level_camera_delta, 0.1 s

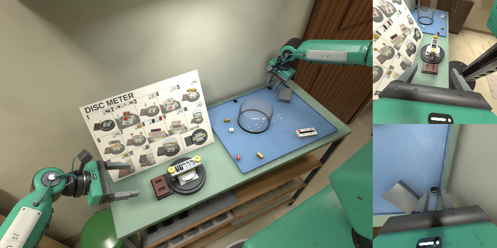R 361 730 836, -12 98 14, -65 -19 74, 32. L -210 604 303, 75 57 34, 41 0 -91, 88. Base. Camera 763, -5 76 64, 100 7 0

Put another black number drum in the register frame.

R499507500498500499500 L500500501500500500500 B500500500
